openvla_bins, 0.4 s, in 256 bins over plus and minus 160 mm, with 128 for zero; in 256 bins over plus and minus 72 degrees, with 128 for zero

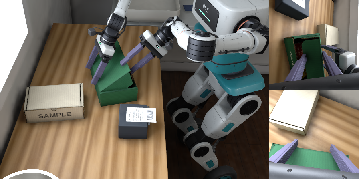R -188 -70 1501, -44 78 46, -29 -60 74, 110. L -28 -98 1448, -75 61 25, -60 -46 -66, 54. Base. Camera 1024, 3 -75 -66

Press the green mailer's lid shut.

128 128 128 128 128 128 218 145 141 145 133 138 115 116 128 128 128
